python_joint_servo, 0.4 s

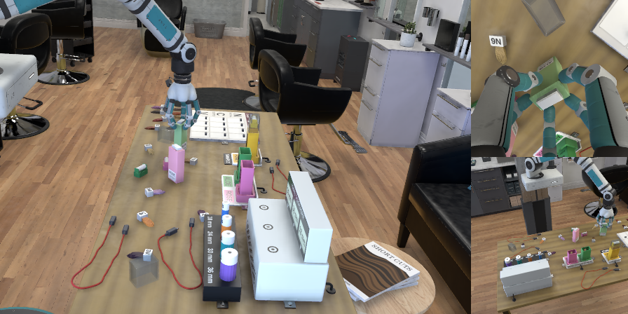R joints -36 61 72 0 46 64, 588 385 108, 1 0 -100, 88 -47 0, 43, tips 0 -29 147, 32 -10 147, 18 25 146, -18 24 147, -31 -10 147. Torso joints 846. Camera 517 -1210 703, 16 90 -41, 99 -13 8
arm.servo_j([-0.630, 1.067, 1.256, -0.003, 0.812, 1.117])
arm.gripper.move(0.043)
arm.move_thumb(0.000, -0.029, 0.147)
arm.move_index(0.032, -0.010, 0.147)
arm.move_middle(0.018, 0.025, 0.146)
arm.move_ring(-0.018, 0.024, 0.147)
arm.move_little(-0.031, -0.010, 0.147)
torso.move(0.846)

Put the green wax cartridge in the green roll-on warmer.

arm.gripper.move(0.029)
arm.move_thumb(0.000, -0.021, 0.147)
arm.move_index(0.032, -0.011, 0.147)
arm.move_middle(0.013, 0.019, 0.147)
arm.move_ring(-0.015, 0.019, 0.147)
